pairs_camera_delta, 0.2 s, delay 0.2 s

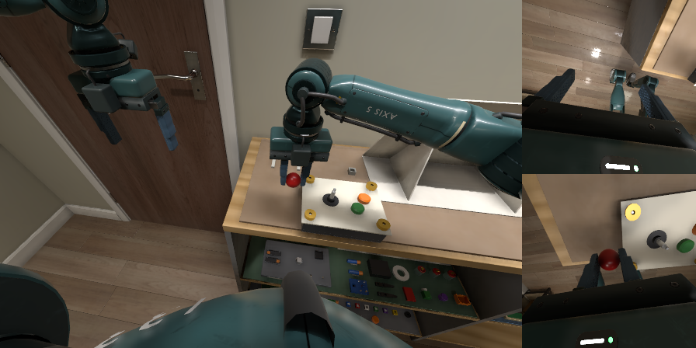R 73 12 457, -1 72 69, 100 5 -4, 33. L -226 -66 387, 0 72 69, 99 11 -12, 110. Base. Camera 438, 0 -72 -69

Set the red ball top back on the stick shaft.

R: position x=+83 y=-17 z=-33 rotation rx=-0.2 ry=-5.4 rz=-5.5 grip=-5 | L: position x=+0 y=+0 z=+0
